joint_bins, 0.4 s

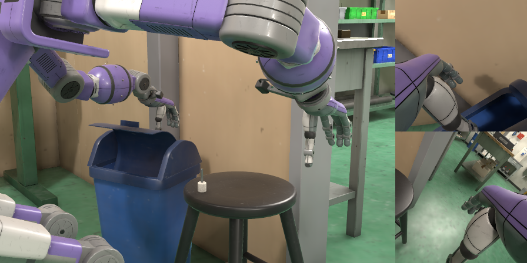R joints 120 74 -98 110 -134 32 -134, 595 -290 614, 16 4 -99, 95 25 17, 96, tips 15 -12 123, 21 106 124, 4 107 125, -13 107 122. L joints 80 32 -10 50 24 -42 10, 720 471 512, 16 6 -98, -92 -35 -17, 75, tips 15 -2 124, 21 -92 125, 4 -92 125, -12 -92 122. Torso joints 151. Camera -204 -940 878, 58 78 -22, 80 -60 -1

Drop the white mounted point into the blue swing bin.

128 128 128 128 128 128 128 255 128 128 128 128 128 128 128 128 128 128 128 128 129 128 126 171 118 86 145 164 128 124 128 128 132 128 128 132 128 128 130 128 128
